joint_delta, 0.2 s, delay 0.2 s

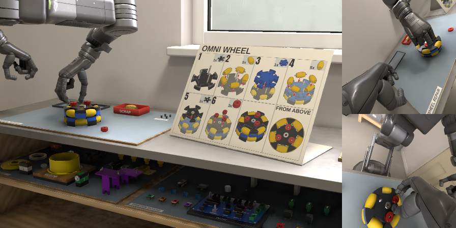R joints 89 20 -101 72 -54 83 76, 445 -56 87, 0 1 -100, -86 51 0, 31, tips 15 24 124, 24 70 125, 6 70 125, -10 41 63, -21 39 59. L joints 56 54 -58 128 51 -73 37, 423 154 135, -1 0 -100, -87 49 1, 14, tips 17 -27 106, 17 -67 108, 6 -44 74, -10 -40 66, -21 -39 60. Torso joints 252. Base. Camera -662 -1024 361, 86 47 -22, 48 -88 -1

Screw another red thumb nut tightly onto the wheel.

R521355449408396714093499t500501500i500499500m500500500r500500503l500501499 L499500499500499501500499t500500500i500500500m500500500r500500500l500500500 T501 B500500500
